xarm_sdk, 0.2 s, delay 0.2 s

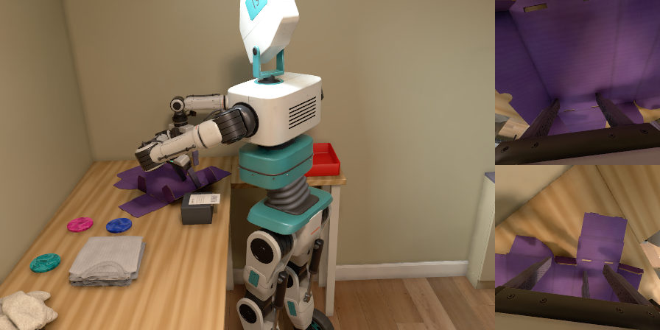R 574 -51 80, -7 1 -100, -99 10 7, 128. L 493 11 19, -4 -43 -90, 99 -10 0, 89. Base. Camera -810 1212 873, 58 -71 -41, -79 -62 -4
right.set_servo_cartesian([574.4, -50.9, 79.9, 175.7, -0.1, -95.6])
right.set_gripper_position(850)
left.set_servo_cartesian([493.0, 10.5, 18.5, 179.9, 25.4, 84.2])
left.set_gripper_position(593)
base.move(0.0, 0.0, 0.0)

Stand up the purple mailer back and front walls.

right.set_servo_cartesian([576.6, -51.3, 75.4, 176.0, -0.1, -95.7])
left.set_servo_cartesian([490.3, 10.4, 2.7, 179.8, 25.0, 83.9])
left.set_gripper_position(595)
